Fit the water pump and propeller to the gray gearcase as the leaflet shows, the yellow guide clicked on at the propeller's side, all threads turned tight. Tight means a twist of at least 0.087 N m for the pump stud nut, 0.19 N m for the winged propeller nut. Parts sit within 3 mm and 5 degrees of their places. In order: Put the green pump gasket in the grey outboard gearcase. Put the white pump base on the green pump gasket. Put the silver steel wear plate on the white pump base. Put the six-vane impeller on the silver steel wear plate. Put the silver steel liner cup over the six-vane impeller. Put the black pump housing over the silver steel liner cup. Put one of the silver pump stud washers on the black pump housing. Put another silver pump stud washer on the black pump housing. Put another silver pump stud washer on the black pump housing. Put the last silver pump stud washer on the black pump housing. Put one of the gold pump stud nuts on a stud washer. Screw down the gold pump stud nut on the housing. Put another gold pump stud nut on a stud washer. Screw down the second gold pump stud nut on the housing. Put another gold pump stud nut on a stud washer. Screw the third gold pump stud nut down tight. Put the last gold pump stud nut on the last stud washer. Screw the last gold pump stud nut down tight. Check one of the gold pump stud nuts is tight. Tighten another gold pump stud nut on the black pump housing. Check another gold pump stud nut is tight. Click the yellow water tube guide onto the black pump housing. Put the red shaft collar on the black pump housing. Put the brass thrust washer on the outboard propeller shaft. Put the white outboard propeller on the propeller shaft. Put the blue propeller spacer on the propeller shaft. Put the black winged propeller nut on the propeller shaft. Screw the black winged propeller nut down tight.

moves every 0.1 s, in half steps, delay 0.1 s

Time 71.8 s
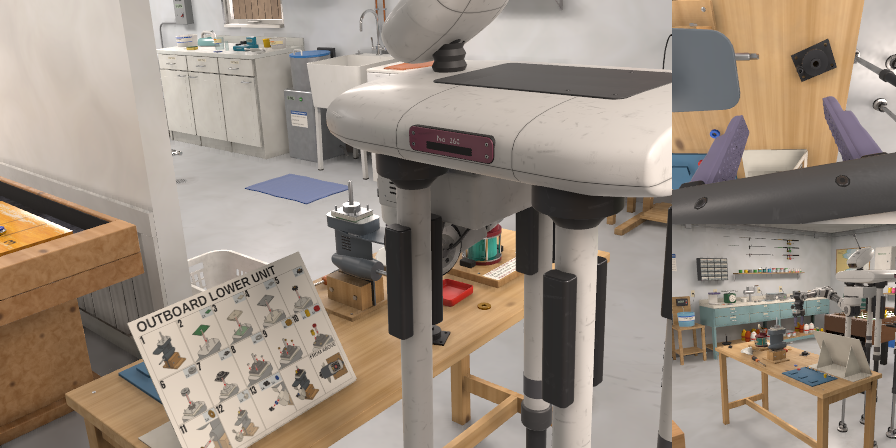C520 R529655657500600500580500440070e601592604

R532594458498578502500
R522602469500578502500
R515606478500578500500e512534498
R513606481498574500500
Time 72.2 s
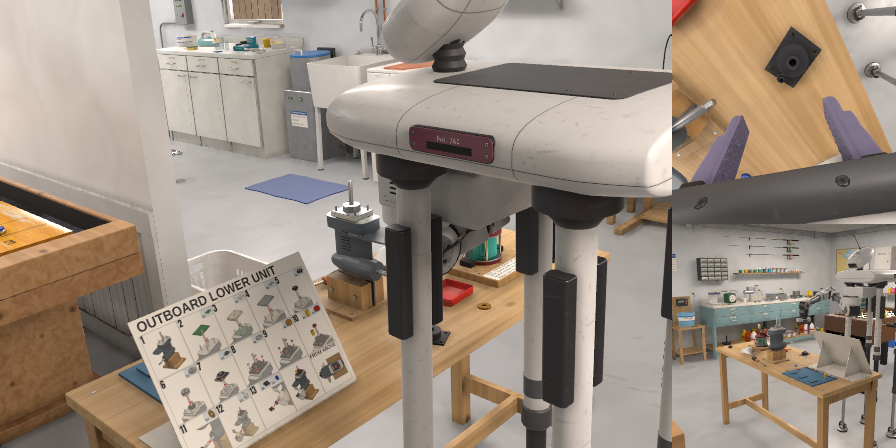C520 R536675649500600500536500407070e607595596

R510606487500558500500
R507602491500540500500
R503582494500522500500
R500558498
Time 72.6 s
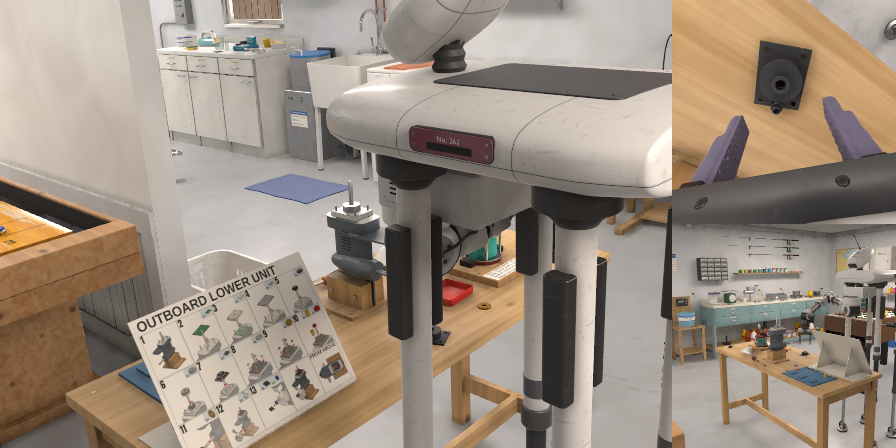C520 R538696647500600500500500400070e608604598

R500530500
hold
hold
hold
R510514503500498500500
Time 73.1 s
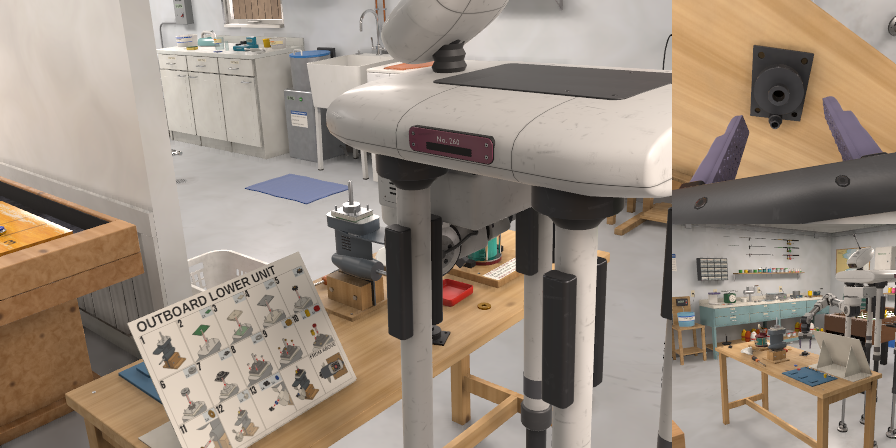C520 R537702647500600500498500400070e608608600

R517532506500496500500
R513544506
R506548501
R500542500
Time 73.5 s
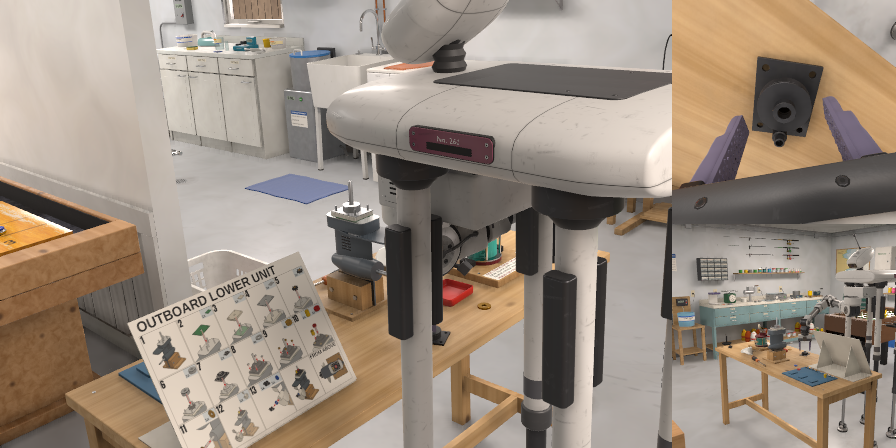C520 R540708648500600500500500400070e608611600

R500534500
R500520500
hold
hold
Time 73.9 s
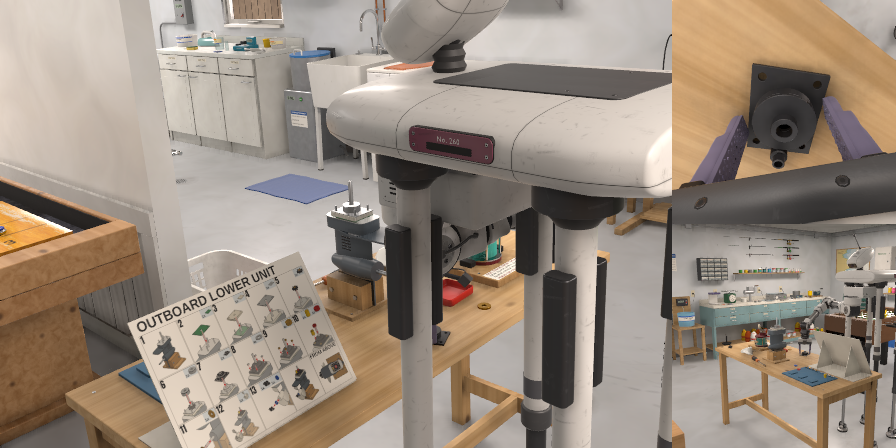C520 R540715648500600500500500400070e608616602

R500498500500500500494
hold
R500500500
hold
R500500500500500500494
hold
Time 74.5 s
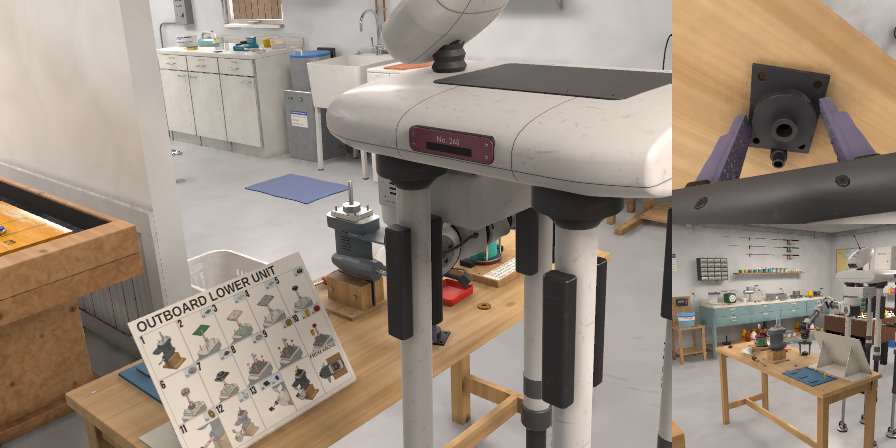C520 R540714648500600500500500400064e608616602

R500500500500500500494
hold
R500500500500500500494
hold
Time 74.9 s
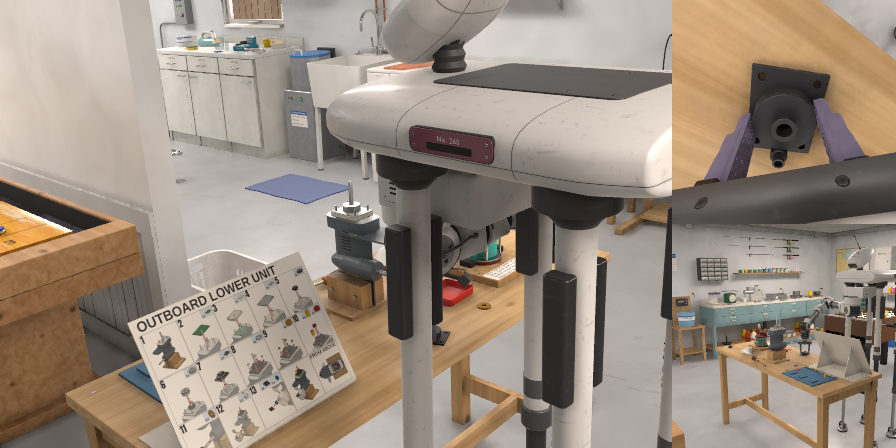C520 R540714648500600500500500400054e608616602

hold
hold
R498470502
R497438504500494500500
R493410509500470500500
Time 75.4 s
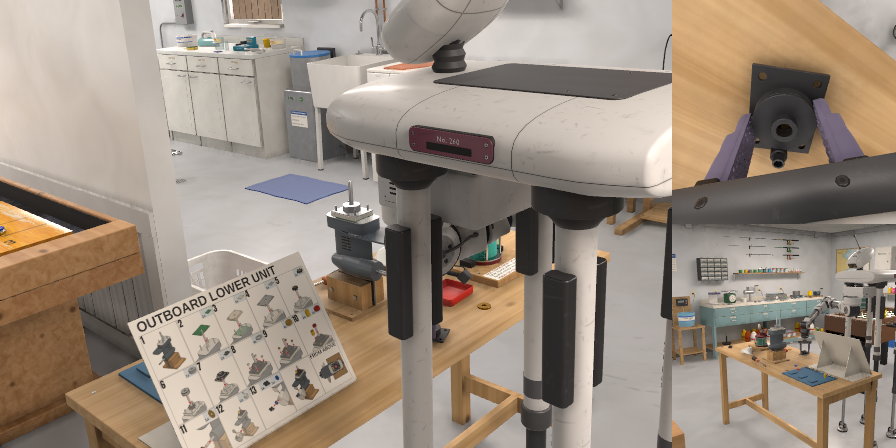C520 R540711648500600500500500400053e608615601

R488396515500444500500e495440491
R483384520500428500500e491442495
R483378524500422500500
R483374524500422500500
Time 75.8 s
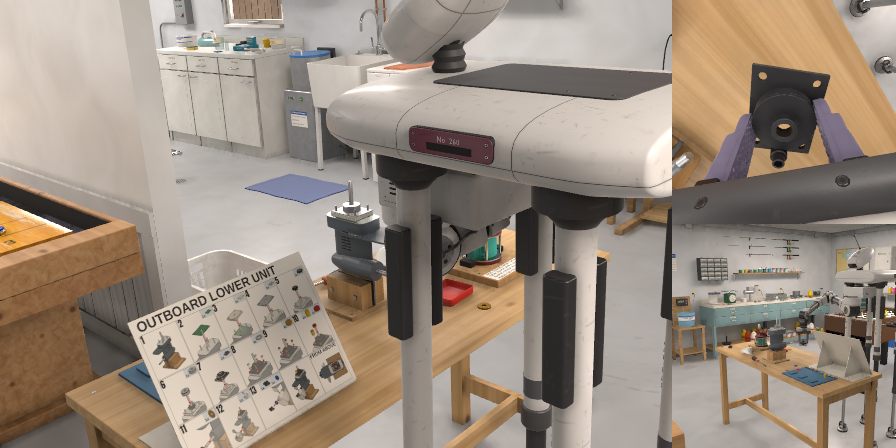C520 R537689651500600500539500408053e607603600

R483374524500422500500
R481374524500422500500
R480376526500422500500e485474508
R478382527500424500500
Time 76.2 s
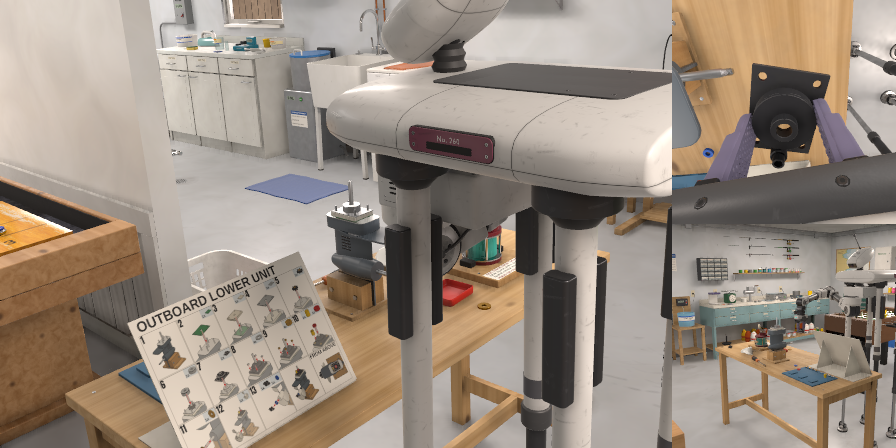C520 R533662656500600500582500443053e604592599

R478390529500424500500
R475402533500422500500
R471412537500422500500
R464418546500422498500
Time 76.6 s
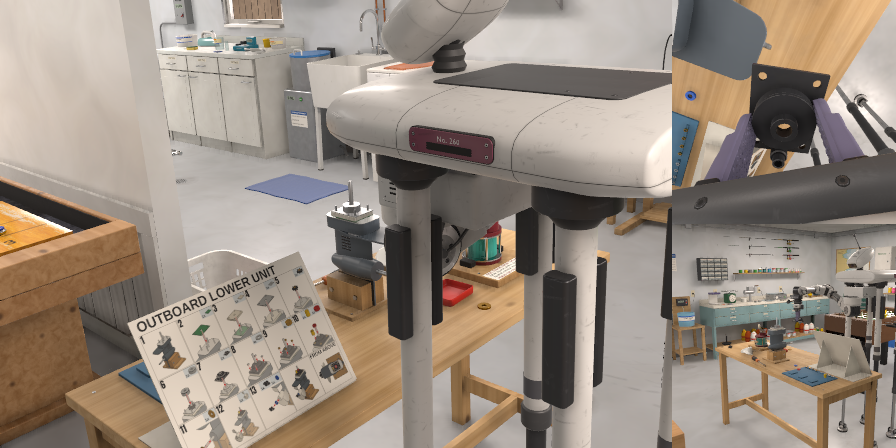C520 R528640662500600500600500494053e599588603

R454424556502422498500
R442438571502422500500
R434456584500424500500
R425476593500424500500
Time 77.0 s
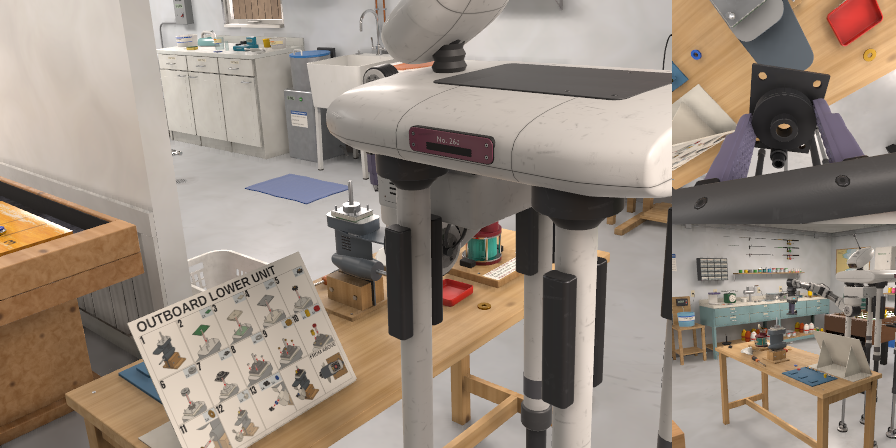C520 R518626674500600500588500548053e589587616

R423494597502424498500
R430506588502426498500
R440510575502434500500
R459520553502458500500
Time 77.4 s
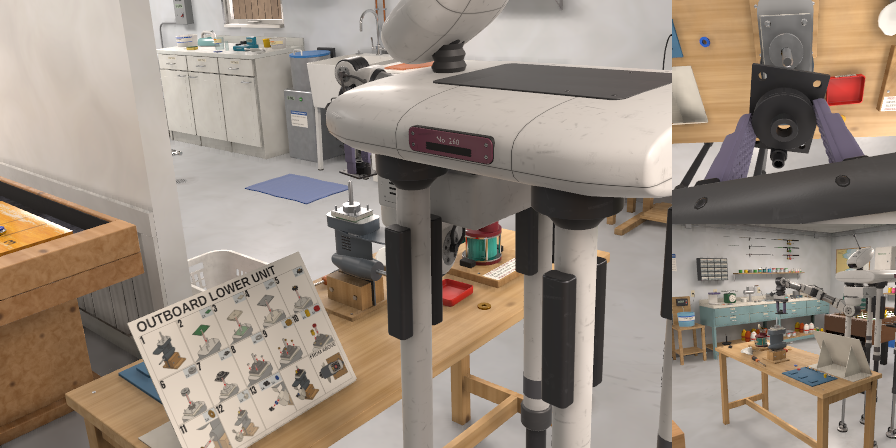C520 R502624692501600499551500586053e568589631

R475526533502482500500
R490520517
hold
R500502500500500500500
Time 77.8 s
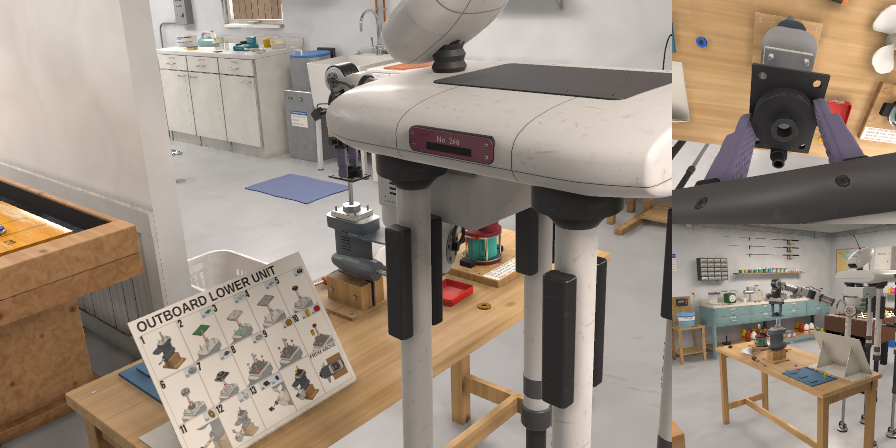C520 R497628699500600500540500592053e560593636

hold
R502502500
R502512500
R502524500
R500530500
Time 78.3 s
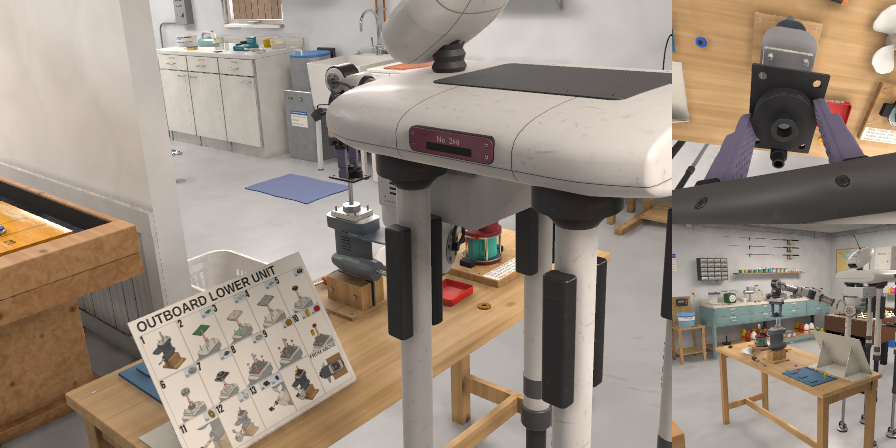C520 R498629698500600500539500592053e560593636

R500530500
R500530498
R500526498
R500514500
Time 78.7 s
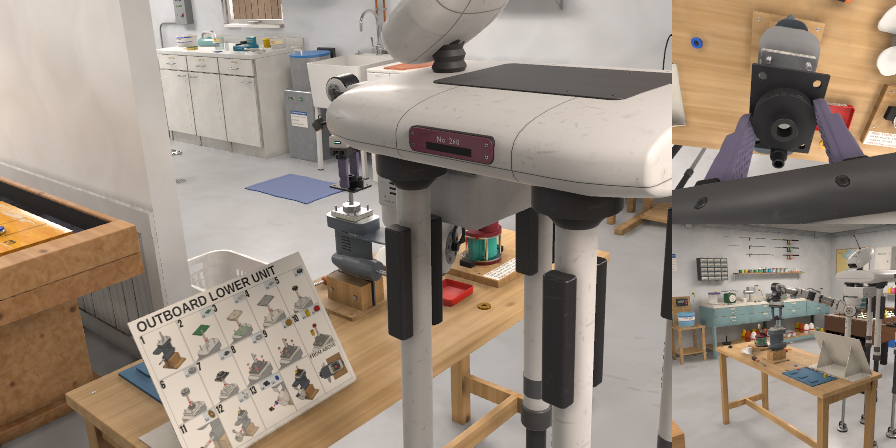C520 R498635698500600500540500592053e562596637

hold
R500500498
hold
R500502498
R500516498
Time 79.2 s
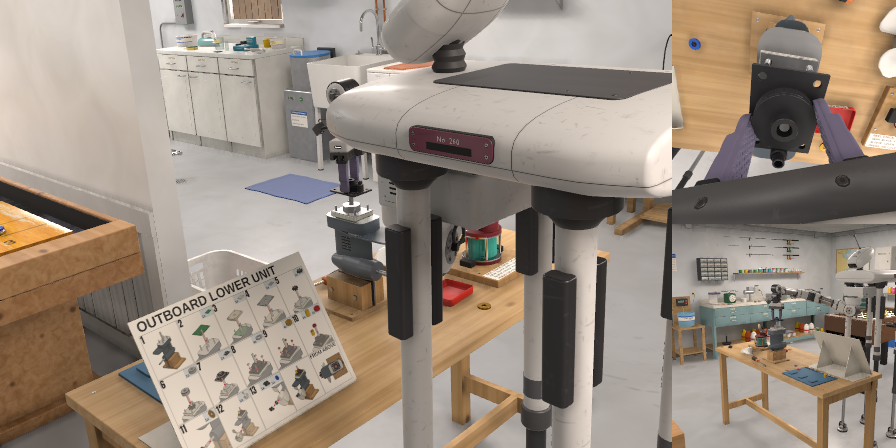C520 R498637698500600500540500592053e562597637

R500530498
R502534498
R502528498
R502516498
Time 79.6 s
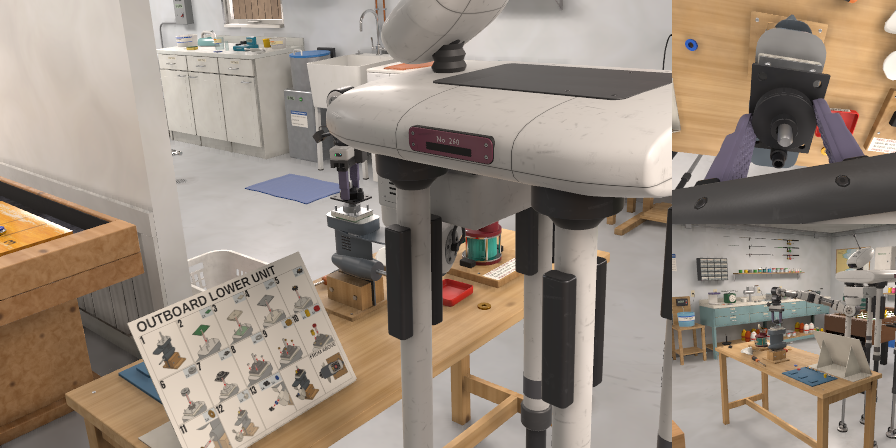C520 R498642698500600500539500592053e563599637

hold
hold
hold
R502508500
R502514500
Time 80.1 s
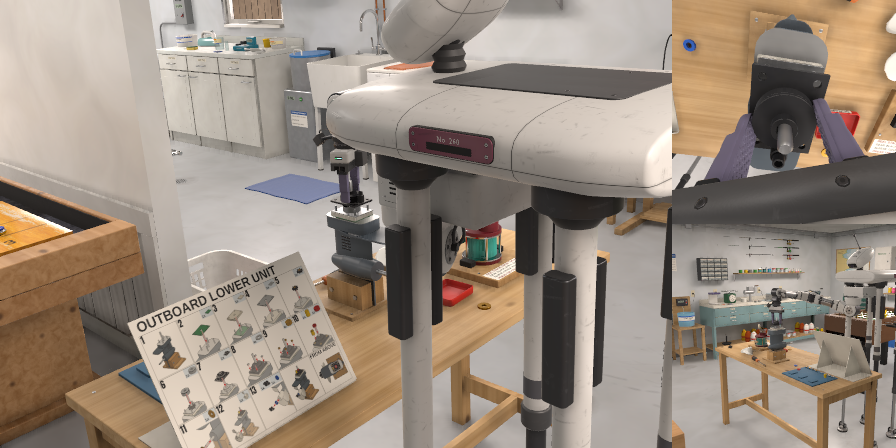C520 R498644698500600500539500592053e563600637

R502516500
R502514500
R502510498
hold
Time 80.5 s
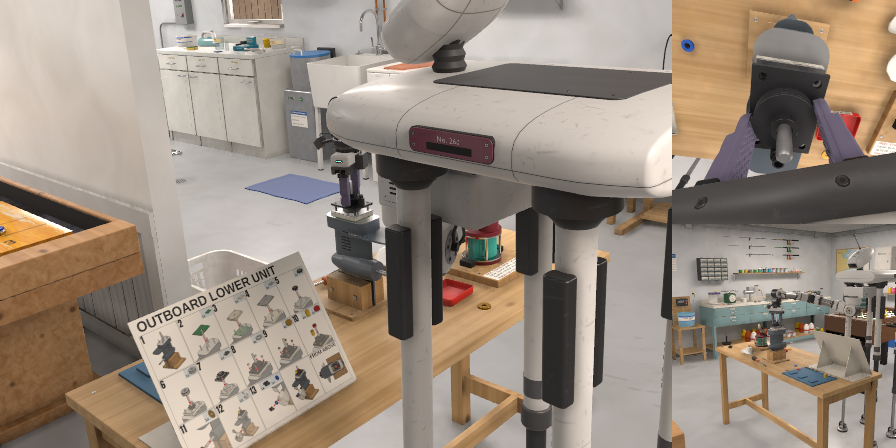C520 R498646699500600500539500592053e564601637

hold
hold
R500510498
R500518498500500500511
